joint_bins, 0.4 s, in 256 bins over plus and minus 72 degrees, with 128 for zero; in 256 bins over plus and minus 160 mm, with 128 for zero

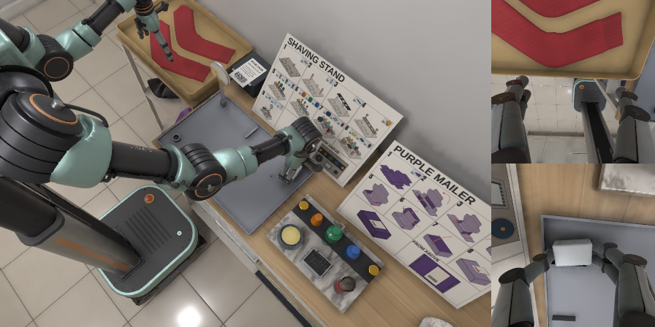R joints 29 15 45 14 -75 160, 539 -386 29, 0 0 -100, -99 -16 0, 52, tips 0 -35 146, 12 34 147, -12 34 147. L joints 14 -1 92 -1 -106 90, 491 231 150, 0 0 -100, 0 -100 0, 126, tips 0 75 145, 12 -74 147, -12 -74 147. Torso joints 880. Base. Camera 131 -599 1032, 28 30 -91, 73 -69 0

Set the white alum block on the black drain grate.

124 130 142 130 118 127 70 128 140 123 128 118 125 128 118 124 128 128 128 128 128 128 255 128 128 128 128 128 128 128 128 128 128 128 128 128
